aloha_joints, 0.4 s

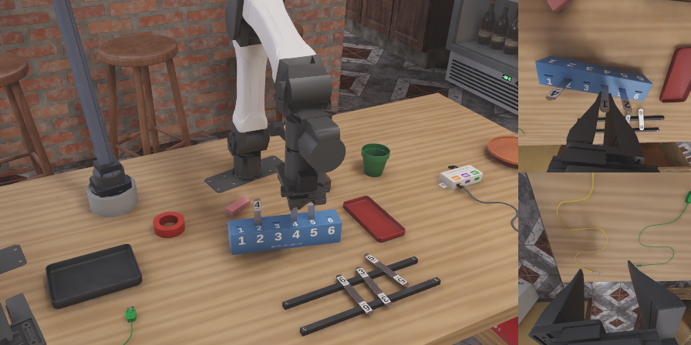R joints 1 24 75 81 89 -1, 396 -295 120, 0 1 -100, -3 100 1, 75. L joints 15 6 105 67 90 -10, 316 239 87, 3 -1 -100, 41 91 0, 12. Camera 928 -251 641, -71 47 -53, 56 83 -1
[0.261, 0.111, 1.837, 1.164, 1.567, -0.166, 0.16, 0.012, 0.424, 1.311, 1.405, 1.561, -0.016, 1.00]

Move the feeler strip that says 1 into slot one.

[0.304, 0.081, 1.692, 1.336, 1.570, -0.118, 0.11, 0.012, 0.424, 1.311, 1.405, 1.561, -0.016, 1.00]
